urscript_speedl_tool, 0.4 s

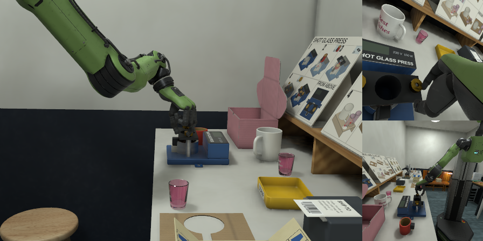R 10 282 1182, -1 100 -1, 88 1 -47, 11, tips 15 30 123, 15 69 125, 6 43 74, -10 41 65. Base. Camera 383, 0 21 98, 100 -2 0

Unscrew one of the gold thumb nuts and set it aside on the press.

speedl(in_tool([0.071, 0.037, -0.001, 0.05, 0.02, 0.00]), a=5)
rq_move(255)
set_thumb([-0.002, -0.004, 0.002])
set_index([-0.001, -0.001, 0.001])
set_middle([0.000, 0.000, -0.003])
set_ring([0.000, 0.000, 0.000])
set_base([0.000, 0.000, 0.001])
